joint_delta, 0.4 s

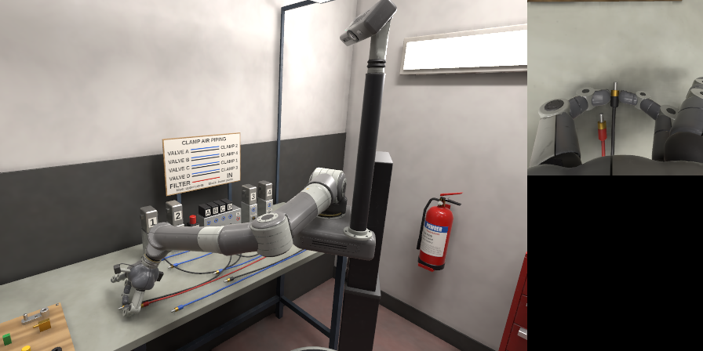R joints -79 95 -76 90 -39 -67 -143, 664 412 7, 42 30 -86, 72 -68 12, 12, tips 0 -20 157, 30 125 157, 0 16 160, -30 125 157. Torso joints 882. Base. Camera -35 1106 720, 29 -92 -27, -95 -30 2

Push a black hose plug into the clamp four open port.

R501504500498500504499492t500502500i500500501m500493497r500499501 B500500500
